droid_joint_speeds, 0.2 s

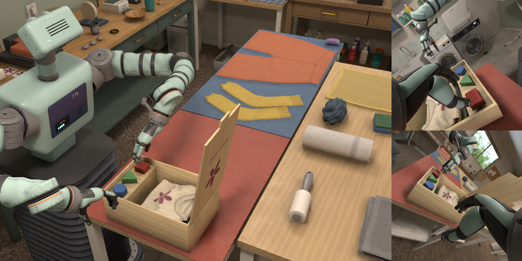R joints 93 98 -84 102 163 -65 -44, 476 -308 192, 6 16 -98, 34 92 17, 60, tips 12 3 105, 17 76 105, 3 76 105. L joints 91 46 -64 102 131 -70 9, 420 -32 168, -22 -7 -97, -8 100 -5, 49, tips 13 -9 105, 17 -70 105, 4 -71 105. Torso joints 220. Base. Camera 1074 -869 1004, -39 71 -58, 89 46 -3

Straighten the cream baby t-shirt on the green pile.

[0.00, 0.00, 0.00, 0.00, 0.00, 0.00, 0.00, 0.25, 0.000, 0.000, 0.000, 0.000, 0.000, 0.000, 0.000, 0.000, 0.000, 0.14, 0.07, -0.02, -0.02, -0.25, 0.16, 0.32, 0.38, 0.000, 0.000, 0.000, 0.000, 0.000, 0.000, 0.000, 0.000, 0.000, 0.000, 0.000, 0.000, 0.00]
